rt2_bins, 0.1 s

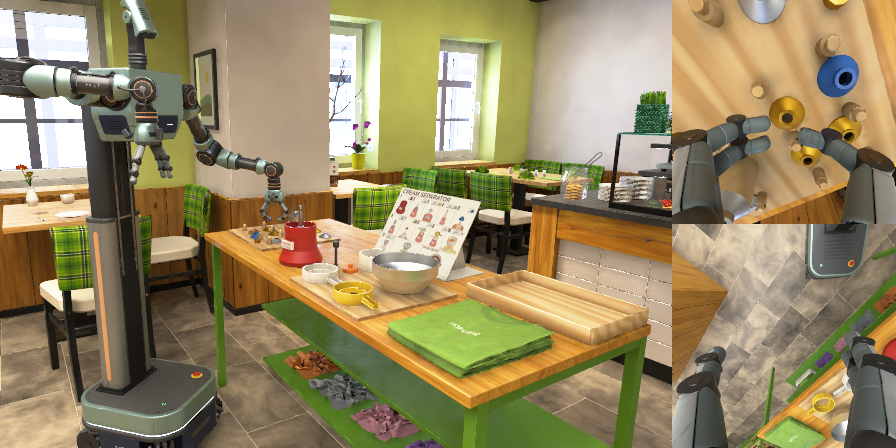R 392 -430 388, 0 0 -100, 0 100 0, 126, tips 0 -75 146, 12 74 147, -12 74 147. L 373 470 78, -1 0 -100, -97 -23 1, 26, tips 0 23 129, 12 -21 130, -12 -21 131. Base. Camera 1304 -1661 562, -28 94 -21, 96 29 0

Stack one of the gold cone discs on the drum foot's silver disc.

0 128 128 128 128 128 128 0 128 128 128 128 128 128 128 128 128 126 130 119 128 126 133 202 128 128 128 128 128 128 128 128 128 128 128 128
